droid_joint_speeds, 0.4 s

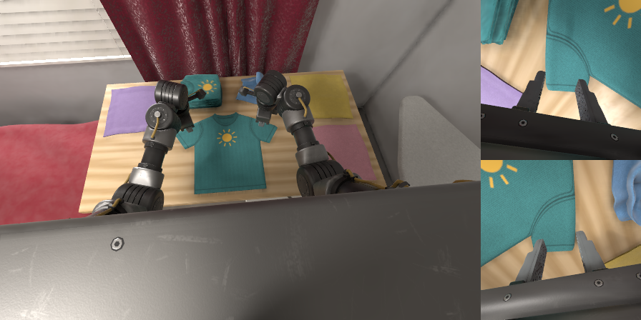R joints 25 -5 -8 80 -42 -96 -23, 574 -135 944, 20 -2 -98, 93 -30 19, 43. L joints 22 -2 -16 84 -2 -95 -55, 575 152 943, 20 2 -98, -94 -29 -19, 44. Torso joints 945. Base. Camera 109 -5 1617, 40 -4 -91, -9 -100 0

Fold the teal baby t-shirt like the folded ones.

[0.23, -0.04, 0.00, -0.58, 0.18, 0.11, 0.04, 0.61, 0.19, -0.12, 0.12, -0.52, 0.07, 0.06, 0.06, 0.60, 0.000, 0.000, 0.000, 0.000]
